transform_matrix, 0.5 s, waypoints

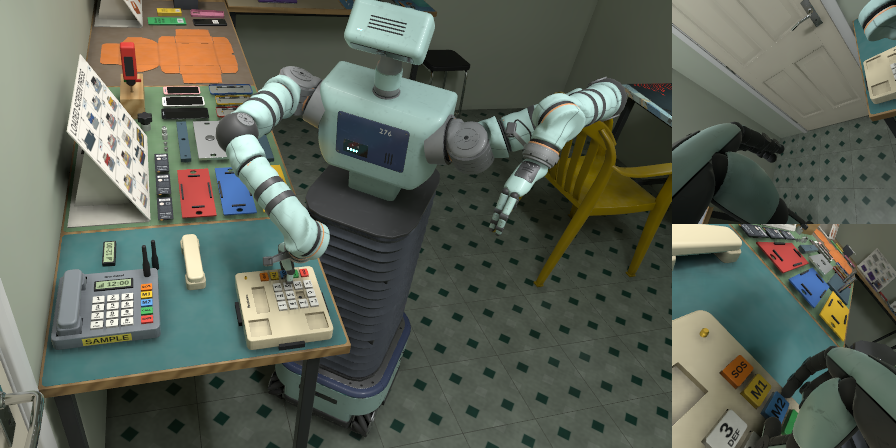R 461 -47 32, 5 3 -100, -78 -62 -6, 14, tips 15 20 91, 15 56 92, 5 38 53. L 378 361 313, 0 0 -100, -98 19 0, 81, tips 13 10 103, 18 -89 104, 3 -90 105. Base. Camera 1333 342 933, -75 -25 -61, -39 91 11
right matrix: 0.623 -0.781 0.050 0.461 -0.782 -0.622 0.026 -0.047 0.011 -0.056 -0.998 0.032; gripper: 0.014; thumb: 0.015 0.020 0.091; index: 0.015 0.056 0.092; middle: 0.005 0.038 0.053
left matrix: -0.195 -0.981 0.003 0.378 -0.981 0.195 0.002 0.361 -0.002 -0.003 -1.000 0.313; gripper: 0.081; thumb: 0.013 0.010 0.103; index: 0.018 -0.089 0.104; middle: 0.003 -0.090 0.105
base: 0.000 0.000 0.000

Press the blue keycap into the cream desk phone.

right matrix: 0.623 -0.782 0.024 0.461 -0.782 -0.623 0.007 -0.048 0.009 -0.023 -1.000 0.040; gripper: 0.013; thumb: 0.014 0.022 0.091; index: 0.014 0.055 0.092; middle: 0.005 0.037 0.063
left matrix: -0.190 -0.982 0.002 0.378 -0.982 0.190 -0.005 0.360 0.004 -0.003 -1.000 0.313
base: 0.000 0.000 0.001
